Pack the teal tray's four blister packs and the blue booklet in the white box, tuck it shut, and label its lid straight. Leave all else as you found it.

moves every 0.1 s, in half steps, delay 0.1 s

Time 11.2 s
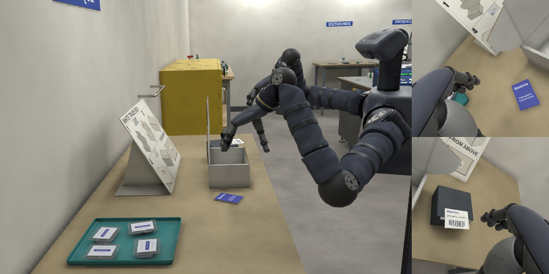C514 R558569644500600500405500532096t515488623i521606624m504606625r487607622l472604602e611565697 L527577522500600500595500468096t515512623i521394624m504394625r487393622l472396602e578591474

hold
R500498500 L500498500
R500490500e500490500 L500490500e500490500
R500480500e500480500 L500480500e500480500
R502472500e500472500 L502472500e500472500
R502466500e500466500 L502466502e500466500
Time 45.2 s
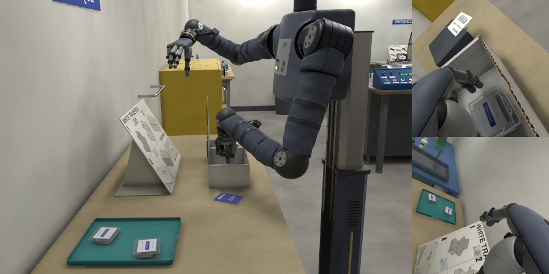C514 R477526611486594468463465414096t515488623i523606624m506606625r490540566l478539559e539519703 L520609590500600500497500400086t516503624i524403626m507403625r490459563l479461558e553581500

L512420467500496500500r500500502
L509442437498490500500r500500502
L504470414498488498500
L501490400500486498500r500501501
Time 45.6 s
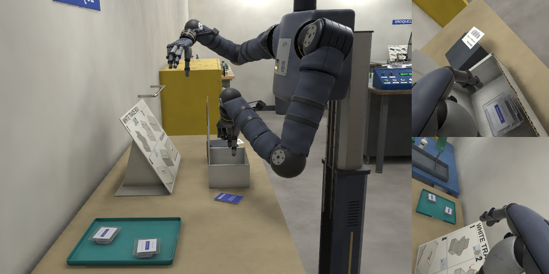C514 R477527611486594468463465414096t515488623i523606624m506606625r490540566l478539559e539519703 L522594581499600500502500400086t515503624i524403626m507403625r490459565l479461559e553579491

L501500394500484500500
L499500394500484500500e560474411
L493502396500482500500
L487504398498480498500
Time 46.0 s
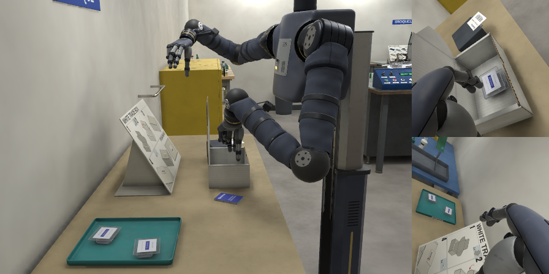C514 R477527610486594468463465414096t515488623i523606624m506606625r490540566l478539559e539519703 L522593557500600501514501401086t515503624i524403626m507403625r490460566l479461560e566573470

L479506399498478498500
L471510399500474500500
L461514404500470500500
L454516408498468500500
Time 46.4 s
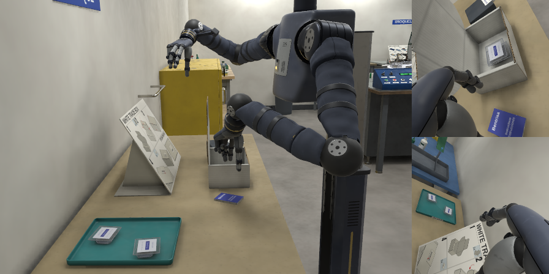C514 R477526611486594468463465414096t515488623i523606624m506606625r490540566l478539559e539519703 L516595535500600501532501405086t515503624i524403626m507403625r490460566l479461560e577562455

L448518412498464500500e529474477
L442518417500462500500e523484487
L438518419500462500500
L436518419498460500500
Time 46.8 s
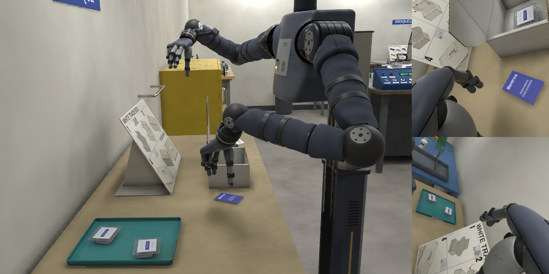C514 R477526611486594468463465414096t515488623i523606624m506606625r490540566l478539559e539519703 L504599516500600501557500418086t515503624i524403626m507403625r490460566l479461560e582557451

L436518419498458502500
L434516421500456502500
L434514421498454500500
L432512423498452500500
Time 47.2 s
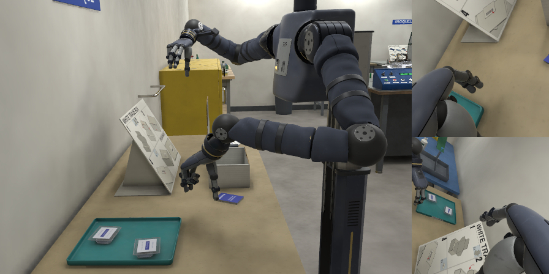C514 R477526611486594468463465414096t515488623i523606624m506606625r490540566l478539559e539519703 L490603498500600501581500441086t515503624i524403626m507403625r490460566l479461560e580558452

L430514423500452500500
L430514423498452502500
L430514423498452502500
L430512425498452500500
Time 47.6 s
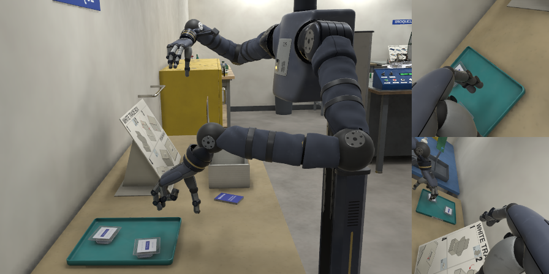C514 R477527611486594468463465414096t515488623i523606624m506606625r490540566l478539559e539519703 L474606481500600500596500474086t515503624i524403626m507403625r490460566l479461560e574563457

L430512425498452500500
L437512429498456502500
L460506458498472502500
L487502489
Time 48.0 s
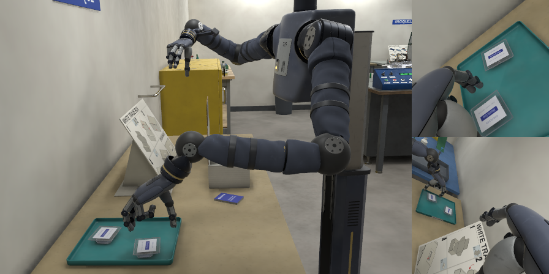C514 R477527611486594468463466414096t515488623i523606624m506606625r490540566l478539559e539519703 L460608465500600501600500507086t515503624i524403626m507403625r490460566l479461560e564565461

L500500502
hold
L500498500500500500500
hold
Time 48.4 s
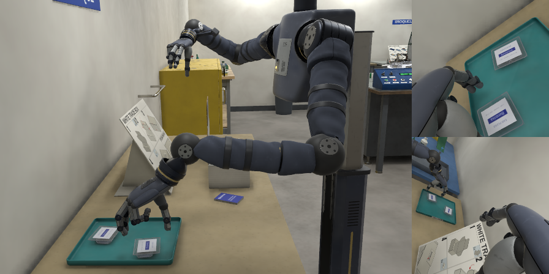C514 R477526611486594468463465414096t515488623i523606624m506606625r490540566l478539559e539519703 L460608465500600500600500509086t515503624i524403626m507403625r490460566l479461560e564565462

L498512500t500495500i500504500m500505500
L500532502
L500540502
L500534500t500495501i500501500m500502500
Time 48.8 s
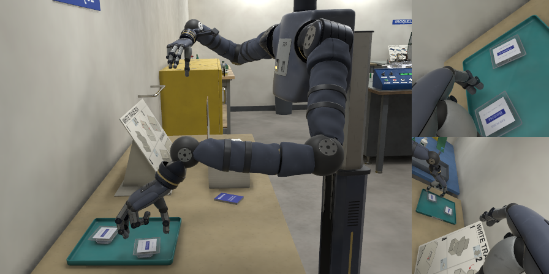C514 R477527611486594468463465414096t515488623i523606624m506606625r490540566l478539559e539519703 L460613465500600500600500509077t515499624i524407626m506407625r490460566l479461560e564567463

L498528500t501500500m500501500
L500526500t500501500
L500518500
L502510502
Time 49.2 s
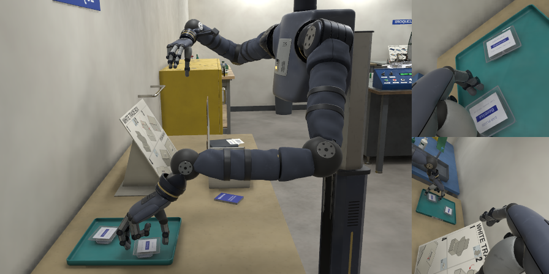C514 R477527611486594468463465414096t515488623i523606624m506606625r490540566l478539559e539519703 L459619465500600500600500509076t515498625i524407626m506408625r490460566l479461560e563568465

hold
hold
hold
Lt500496500i500507500m500505500
Li500509500
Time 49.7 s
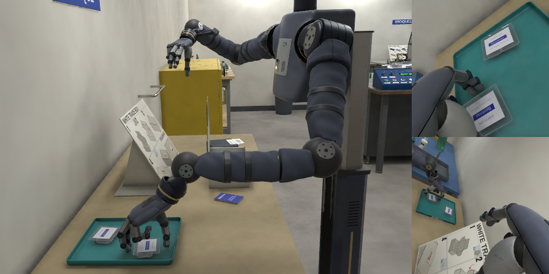C514 R477527611486594468463465414096t515488623i523606624m506606625r490540566l478539559e539519703 L460620465500600500600500509074t515498625i524409626m506409625r490460566l479461560e564568465

Lt500496500i500503500m500505500
Lt500496500i500503500m500504500
Lt500496500
Lt500500499i500499500m500501500
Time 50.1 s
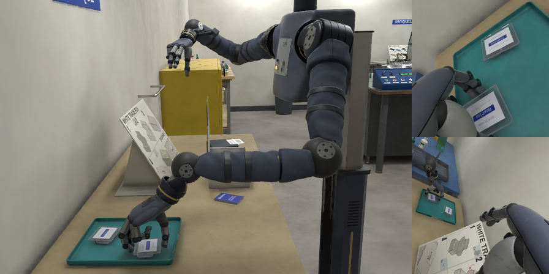C514 R477526611486594468463465414096t515488623i523606624m506606625r490540566l478539559e539519703 L460620465500600500600500509063t515493625i524415626m506415625r490460566l479461560e564568465

Lt500497500i500501500m500502500r500500499l500500499
Lt500493500m500504499r500500497l500500497
L500488498
L500470498t500493500i500504500m500505500r500500497l501500497
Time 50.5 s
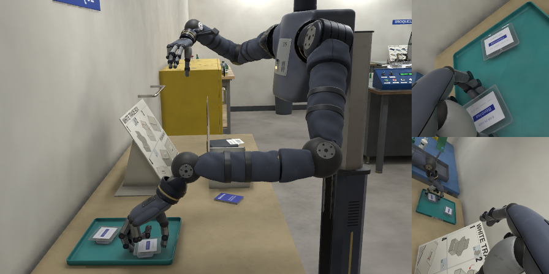C514 R477527611486594468463465414096t515488623i523606624m506606625r490540566l478539559e539519703 L460619465500600500600500509061t515491624i524415626m506416625r490460563l479461557e564568465

L504446504500504500500m500505500r500500497
L513422513500508500500r500500497l501499498
L529420531500518500500r500500497l500499498
L553444556500532498500t500493500r500499498
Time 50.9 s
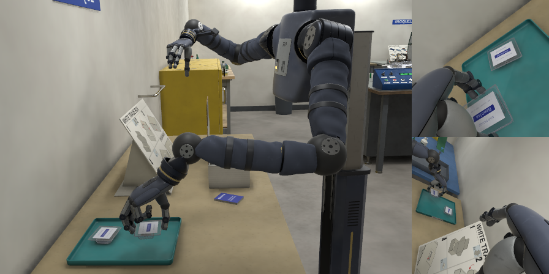C514 R477527611486594468463466414096t515488623i523606624m506606625r490540566l478539559e539519703 L463604468499600500600501502061t515492624i524416626m506416626r490460560l479460554e566564459

L568466573500544498500e547486476
L572474577502548500500r499499499l500499499
L574478579502546500500
L572482579502546498500
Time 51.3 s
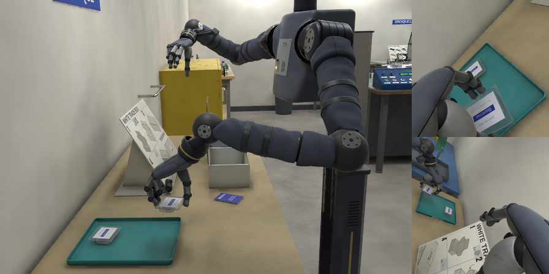C514 R477526611486594468463465414096t515488623i523606624m506606625r490540566l478539559e539519703 L478597484499600500595501468061t515492624i524416626m506416626r490459559l479459553e576560454

L572484581502548498500r500499499l500500499
L572486581500548498500
L570488583500548498500
L570492585502548498500
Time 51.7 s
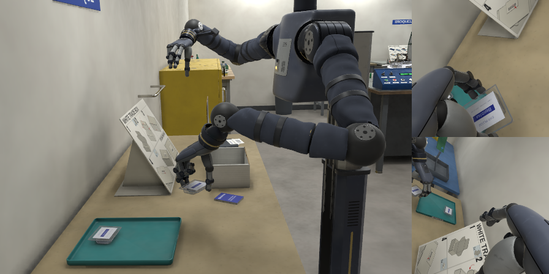C514 R477526611486594468463465414096t515488623i523606624m506606625r490540566l478539559e539519703 L494594502500600499578500437061t515492624i524416626m506416626r490458558l478459552e581556451

L568494587502548500500
L566496587502548500500
L562498589502546498500
L559500593502544498500e477532529
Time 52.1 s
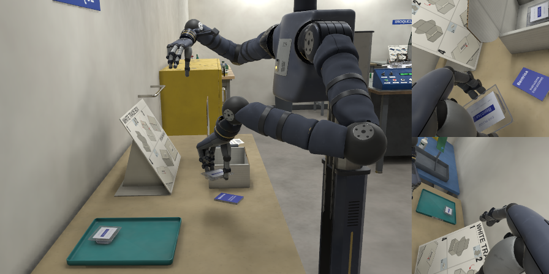C514 R477526611486594468463466414096t515488623i523606624m506606625r490540566l478539559e539519703 L509593521500600500550500414061t515492624i524416626m506416626r490458558l478459552e580558452

L551498596500540500500e470542539
L545498598500536500500e460546548
L539498600502534500500
L531498603502530500500
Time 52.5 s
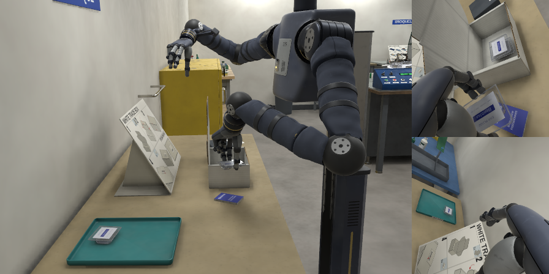C514 R477527611486594468463466414096t515488623i523606624m506606625r490540566l478539559e539519703 L519593543500600500523500403061t515492624i524416626m506416626r490458558l478459552e571567462

L525498605500526498500
L519498607500524498500
L515498607500522500500
L515498607502522500500e450530594
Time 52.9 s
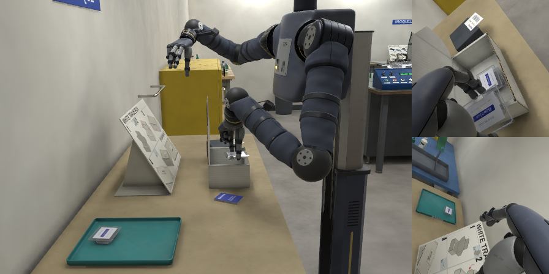C514 R477527611486594468463466414096t515488623i523606624m506606625r490540566l478539559e539519703 L524592567500600499505499400061t515492624i524416626m506416626r490458558l478459552e558576481

L514498581502516500500
L508498538
hold
hold
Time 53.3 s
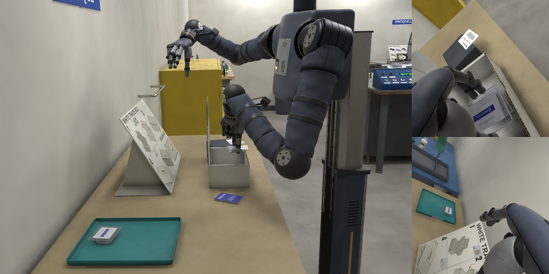C514 R477527611486594468463465414096t515488623i523606624m506606625r490540566l478539559e539519703 L525592578500600500497500400061t515492624i524416626m506416626r490458558l478459552e553579491

hold
L500500500500502500500
L496502506
L484508535500500500500
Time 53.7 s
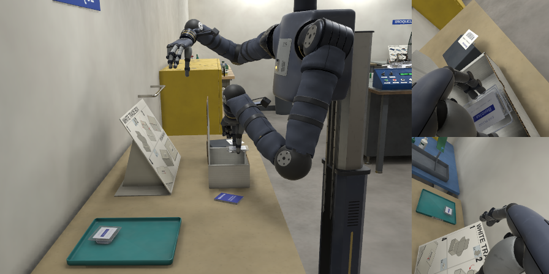C514 R477527611486594468463465414096t515488623i523606624m506606625r490540566l478539559e539519703 L525592578500600500496500400061t515492624i524416626m506416626r490458558l478459552e553579491

L473518561
L475540557
L482562539
L491570518
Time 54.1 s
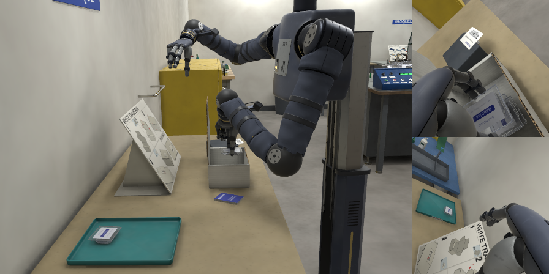C514 R477527611486594468463465414096t515488623i523606624m506606625r490540566l478539559e539519703 L520601589501600499497499400061t515492624i524416626m506416626r490458558l478459552e550580500

L500566504
L502550498502498502500
L502532498
L500516500
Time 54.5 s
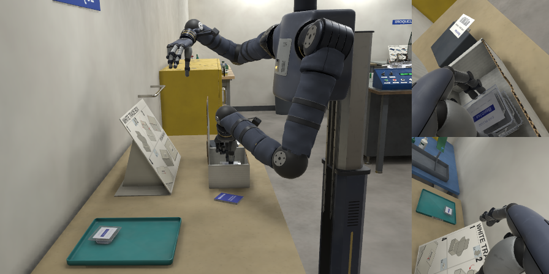C514 R477526610486594468463466414096t515488623i523606624m506606625r490540566l478539559e539519703 L520612590500600500497500400061t515492624i524416626m506416626r490458558l478459552e554581499

hold
hold
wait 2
Lt501495500i499502500m500503500
Lt500498500i500501500m500501500
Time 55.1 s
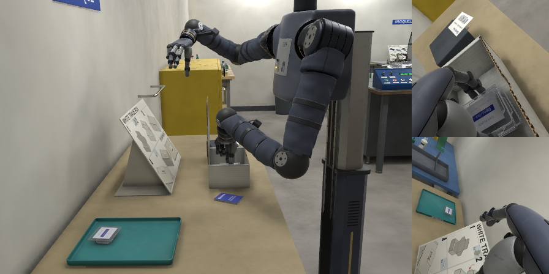C514 R477527611486594468463465414096t515488623i523606624m506606625r490540566l478539559e539519703 L520613590500600500498500400062t515493624i524416626m506416626r490458558l478459552e554581499

Lt500501500i500499500m500499500
Lt500502500i500498500m500498500
Lt500503500i500496500m500497500
Lt500504500i500495500m500496500
Lt500504500i500495500m500494500r500500502l500501503
hold
L500496500r500501506
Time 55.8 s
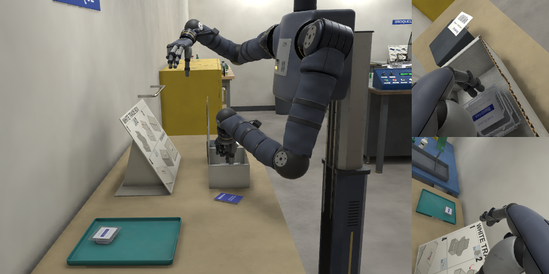C514 R477527611486594468463465414096t515488623i523606624m506606625r490540566l478539559e539519703 L520613590500600500498500400073t515497624i524410626m507410626r490458559l478460554e554581499

L500476498l500500502
L502450498r500501505e488498509
L508424494r500500502l501500502e484496509
L515412483500498500500r500500502
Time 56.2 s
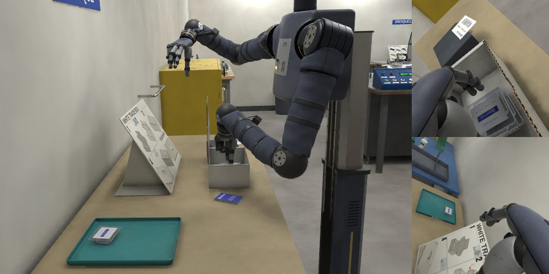C514 R477527611486594468463465414096t515488623i523606624m506606625r490540566l478539559e539519703 L520605590500600500498500400074t515498624i524409626m507408626r490460565l478460556e552581500

L512436447498492500500l500500502
L504470410498486498500l500500502
L499488392500484498500
L497496390500484500500
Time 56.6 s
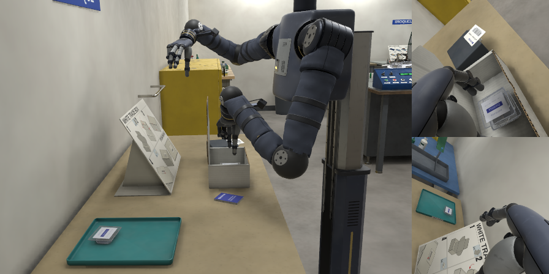C514 R477527611486594468463465414096t515488623i523606624m506606625r490540566l478539559e539519703 L522593576500600500505500400074t515498624i524409626m507408626r490460566l478460559e556578486

L497500392500484500500l501501501e558472409
L497500392500484498500e560464411
L489500392498482498500e558456413
L479502395498480500500
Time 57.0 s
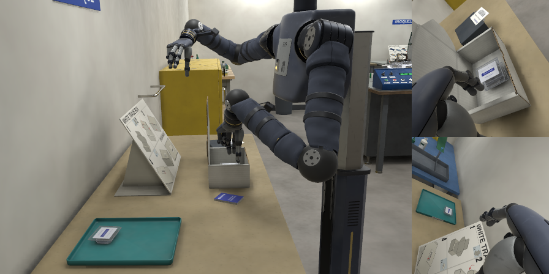C514 R477527611486594468463465414096t515488623i523606624m506606625r490540566l478539559e539519703 L521593552500600501518501402074t515498624i524409626m507408626r490460566l479461560e569570466

L465506400500478500500
L449510404500474500500
L434512417498470500500
L423514430498468500500
